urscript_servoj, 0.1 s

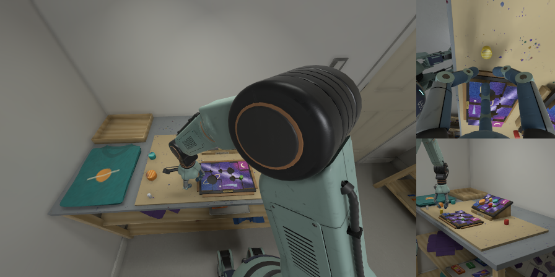R joints -36 24 112 -9 38 66, 347 263 75, 0 -2 -100, 93 -38 1, 31, tips 0 -23 146, 20 12 146, -20 12 146. Torso joints 270. Base. Camera 52 205 678, 68 -4 -74, -6 -100 0
servoj([-0.6348, 0.4133, 1.9628, -0.1609, 0.6682, 1.1440])
rq_move(200)
set_thumb([0.000, -0.023, 0.146])
set_index([0.020, 0.012, 0.146])
set_middle([-0.020, 0.012, 0.146])
set_torso([0.270])
set_base([0.000, 0.000, 0.0000])

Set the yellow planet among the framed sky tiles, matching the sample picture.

servoj([-0.6840, 0.4530, 1.9131, -0.1509, 0.6724, 1.1973])
rq_move(199)
set_thumb([0.000, -0.024, 0.146])
set_index([0.020, 0.011, 0.146])
set_middle([-0.020, 0.011, 0.146])
